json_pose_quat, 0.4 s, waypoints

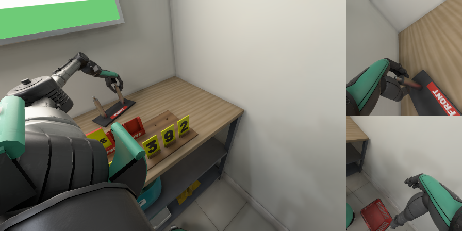R 249 -290 387, 0 -1 -100, 99 17 0, 96, tips 15 -12 123, 21 106 124, 4 106 125, -13 107 122, -28 104 102. L 308 812 115, 0 1 -100, -99 -17 0, 17, tips 16 -32 124, 24 -64 125, 6 -63 124, -10 -43 56, -22 -42 51. Base. Head 48 36. Camera 116 66 478, 46 60 -65, 74 -67 -10
{"right": {"position": [0.249, -0.290, 0.387], "rotation": [0.001, 0.644, 0.765, -0.003], "gripper": 0.096, "thumb": [0.015, -0.012, 0.123], "index": [0.021, 0.106, 0.124], "middle": [0.004, 0.106, 0.125], "ring": [-0.013, 0.107, 0.122], "little": [-0.028, 0.104, 0.102]}, "left": {"position": [0.308, 0.812, 0.115], "rotation": [0.004, -0.765, 0.645, 0.004], "gripper": 0.017, "thumb": [0.016, -0.032, 0.124], "index": [0.024, -0.064, 0.125], "middle": [0.006, -0.063, 0.124], "ring": [-0.010, -0.043, 0.056], "little": [-0.022, -0.042, 0.051]}, "base": [0.000, 0.000, 0.000], "head": [0.836, 0.627]}

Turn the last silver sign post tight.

{"right": {"position": [0.249, -0.292, 0.387], "rotation": [0.000, 0.644, 0.765, -0.003]}, "left": {"position": [0.309, 0.812, 0.118], "rotation": [0.002, -0.842, 0.540, 0.001], "gripper": 0.021, "thumb": [0.016, -0.030, 0.124], "index": [0.024, -0.067, 0.125], "middle": [0.006, -0.066, 0.125], "ring": [-0.011, -0.044, 0.055], "little": [-0.021, -0.041, 0.052]}, "head": [0.834, 0.625]}
